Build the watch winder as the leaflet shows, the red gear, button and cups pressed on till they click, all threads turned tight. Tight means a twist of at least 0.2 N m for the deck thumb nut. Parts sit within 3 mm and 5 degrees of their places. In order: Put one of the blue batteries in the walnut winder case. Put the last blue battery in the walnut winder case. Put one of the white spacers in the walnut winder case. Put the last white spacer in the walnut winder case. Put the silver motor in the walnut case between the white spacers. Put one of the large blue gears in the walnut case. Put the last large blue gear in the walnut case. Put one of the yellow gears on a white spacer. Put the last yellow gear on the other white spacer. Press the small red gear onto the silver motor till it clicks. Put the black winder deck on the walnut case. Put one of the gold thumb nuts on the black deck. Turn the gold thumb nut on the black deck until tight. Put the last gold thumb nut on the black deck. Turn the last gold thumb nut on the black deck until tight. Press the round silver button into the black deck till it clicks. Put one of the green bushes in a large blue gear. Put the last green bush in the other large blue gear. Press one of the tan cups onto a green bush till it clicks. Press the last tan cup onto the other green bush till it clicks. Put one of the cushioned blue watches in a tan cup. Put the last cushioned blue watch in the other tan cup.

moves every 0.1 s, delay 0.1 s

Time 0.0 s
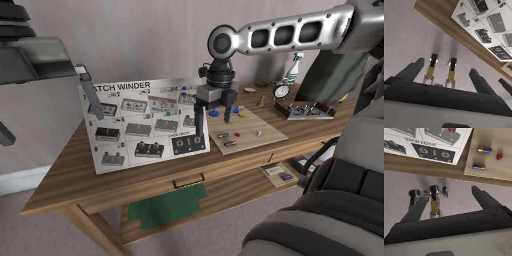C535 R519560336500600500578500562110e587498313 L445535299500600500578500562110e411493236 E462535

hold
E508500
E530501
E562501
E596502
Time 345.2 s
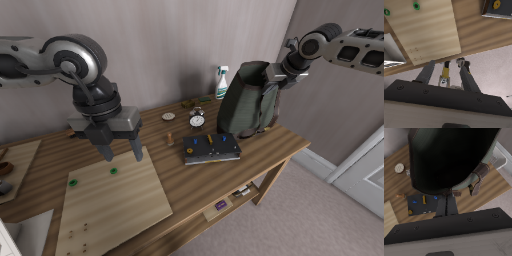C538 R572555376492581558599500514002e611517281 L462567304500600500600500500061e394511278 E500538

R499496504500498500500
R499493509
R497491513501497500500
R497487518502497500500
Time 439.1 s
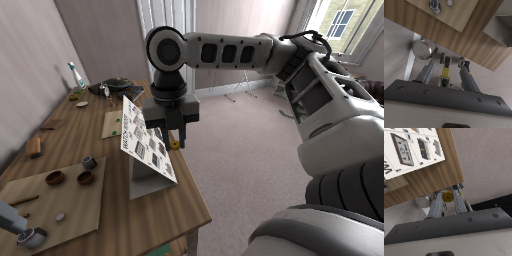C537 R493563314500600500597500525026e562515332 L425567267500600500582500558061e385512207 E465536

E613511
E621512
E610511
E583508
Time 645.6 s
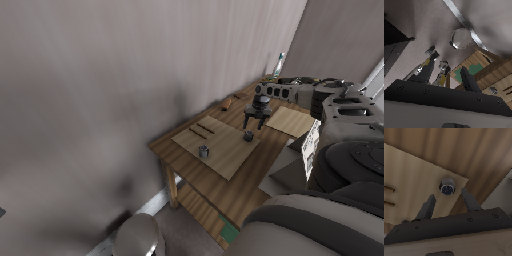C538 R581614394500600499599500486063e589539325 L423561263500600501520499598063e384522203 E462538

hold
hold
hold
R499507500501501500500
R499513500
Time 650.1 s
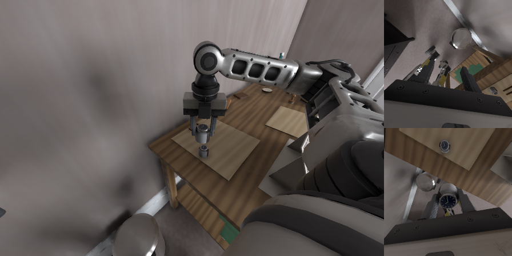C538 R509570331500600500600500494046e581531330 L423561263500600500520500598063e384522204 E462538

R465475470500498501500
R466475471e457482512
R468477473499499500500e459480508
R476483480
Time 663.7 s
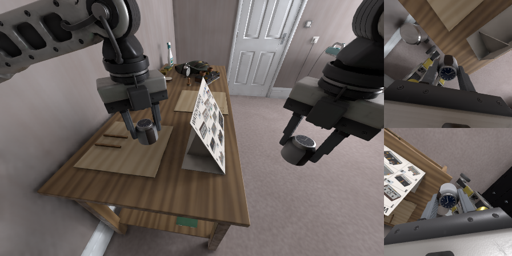C541 R556555296499600500564501424046e617519266 L475555311500600500586500551045e404519298 E510540

B500500422
B500500420
B500500419
B500500417
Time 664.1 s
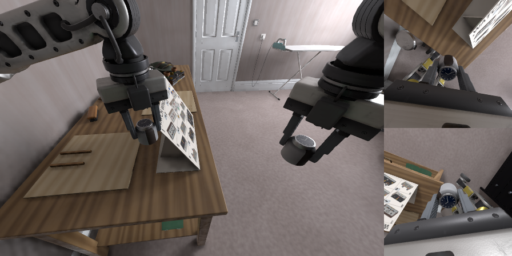C541 R556555296499600500564501424046e616519267 L475555311500600500586500551045e404519298 E510540

B500500416
L501500500 B500500414
B500500414
B500500413
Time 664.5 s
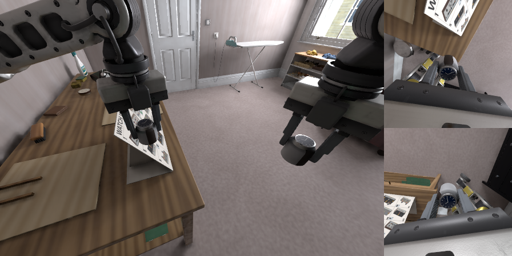C541 R556555296499600500564501424046e616519267 L475555311500600500586500550045e404519298 E510540

B500500412
B500500412
B500500412
B500500413
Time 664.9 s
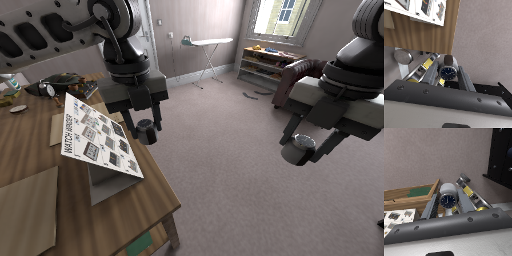C541 R556555296499600500564501424046e616519267 L475555311500600500586500551045e404519298 E510540

B500500413
B500500414
B500500415
B500500417
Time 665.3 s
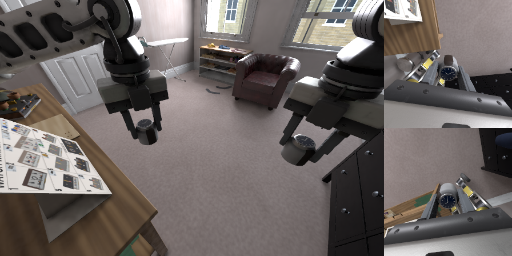C541 R556555296499600500564501424046e616519267 L475555311500600500586500551045e404519298 E510540

B500500419
B500500420
B500500422
B500500424
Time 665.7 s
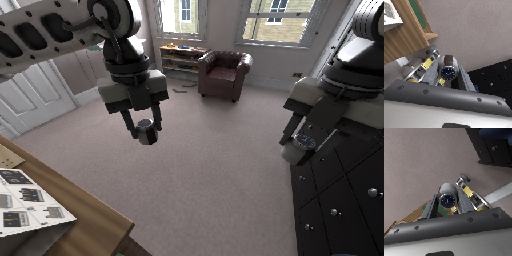C541 R556555296499600500564501424046e616519267 L475555311500600500586500551045e404519298 E510540

B500500427
B500500430
B500500433
B500500436
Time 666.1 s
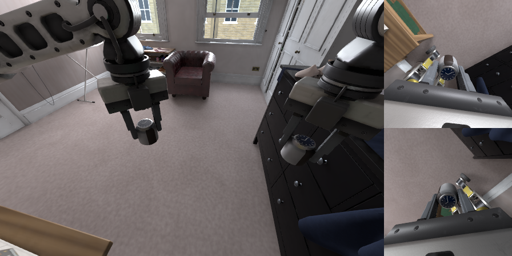C541 R556555296499600500564501424046e617519266 L475555311500600500586500551045e404519298 E510540

L499499500 B500500439
B500500443
B500500447
B500500450
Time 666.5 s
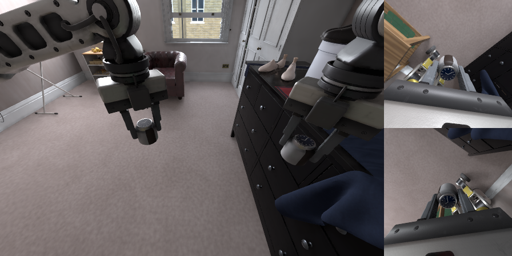C541 R556555296499600500564501424046e617519266 L475555311500600500586500551045e405519299 E510540

B500500454
B500500459
B500500463
B500500467
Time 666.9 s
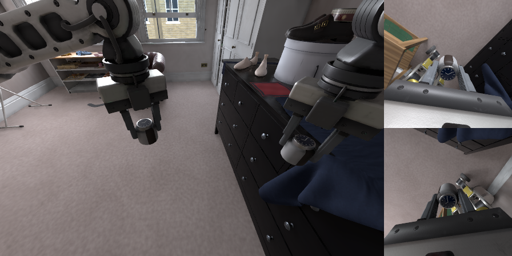C541 R556555296499600500564501424046e617519265 L475555311500600500586500551045e405519299 E510540

B500500471
B500500476
R499500500 L499500499 B500500481
B500500485
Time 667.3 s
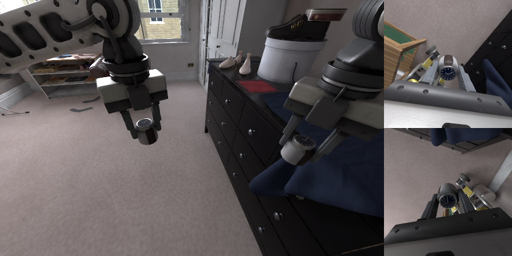C541 R556555296499600500564501424046e617519264 L475555311500600500586500551045e406519300 E510540

B500500490
B500500495
B503500501
B512500510
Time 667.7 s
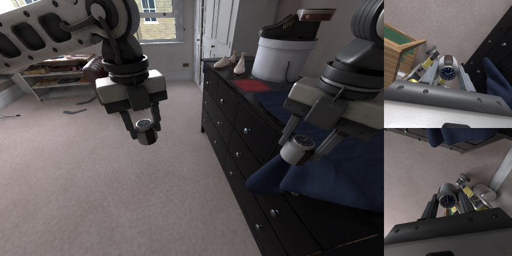C540 R556555296499600500564501424046e618519264 L475555311500600500586500551045e406519301 E510540

B525500521
R500500503 B538501532
B548502540
R499500502 L499500501 B556503547
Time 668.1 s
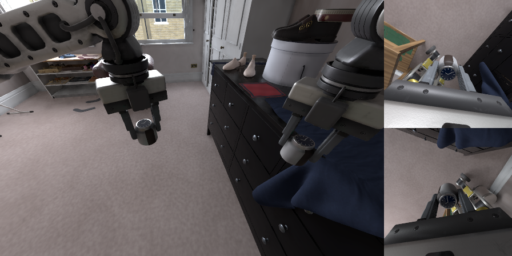C540 R556555296499600500564501424046e618519259 L475555311500600500586500551045e407519300 E510540

B561503551
R499500501 B564503553
B563503553
B558503550
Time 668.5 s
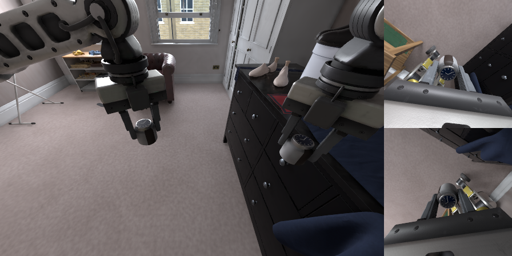C541 R556555297499600500564500424046e618519258 L475555311500600500586500551045e407519299 E510540

B551502544
B542501536
B532501527
B519501516
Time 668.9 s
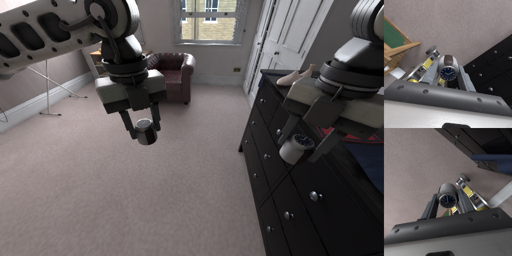C541 R556555296499600500564500424046e618519261 L475555310500600500586500551045e406519299 E510540

R500499498 L500499499 B507500507
B502500505
B505500510
B510500517
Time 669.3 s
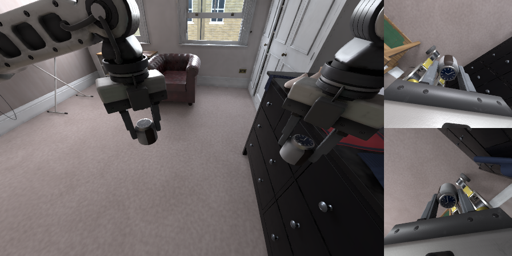C540 R556555297499600500564501424046e618519264 L475555311500600500586500551045e406519301 E510540

R500500502 B514500525
B518500532
L499499499 B522501539
R499500501 B526501545
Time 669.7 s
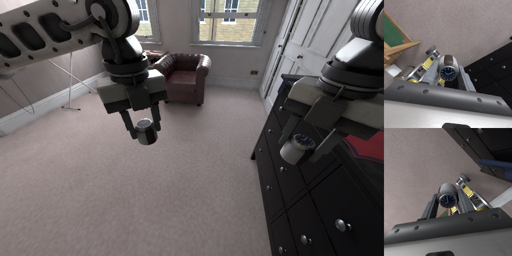C540 R556555296499600500564501424046e618519261 L475555311500600500586500551045e407519301 E510540

B529501551
B531501556
B534502561
L499500500 B536503566
